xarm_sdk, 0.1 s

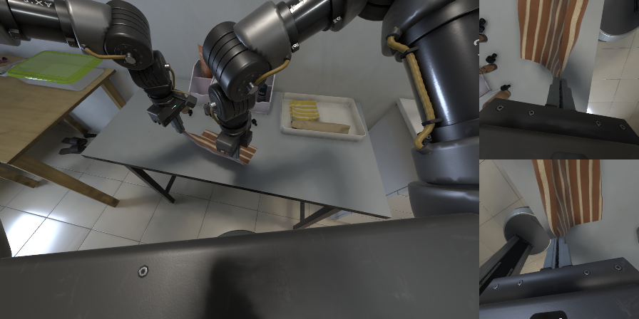R 401 -19 142, 4 -2 -100, 84 -54 4, 2. L 523 167 140, 3 -2 -100, -84 54 -4, 3. Base. Head -5 58. Camera 119 -6 554, 53 -5 -85, -9 -100 0
right.set_servo_cartesian([401.1, -19.4, 141.8, 177.6, -0.2, 57.3])
right.set_gripper_position(19)
left.set_servo_cartesian([522.8, 166.7, 140.0, -177.8, 0.0, -123.0])
left.set_gripper_position(20)
base.move(0.0, 0.0, 0.0)
head.move(-5.1, 57.9)

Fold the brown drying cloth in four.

right.set_servo_cartesian([390.1, -11.4, 131.6, 178.7, -0.2, 57.3])
right.set_gripper_position(0)
left.set_servo_cartesian([511.6, 173.8, 128.8, -178.2, -0.3, -123.0])
left.set_gripper_position(0)
head.move(-5.2, 57.9)
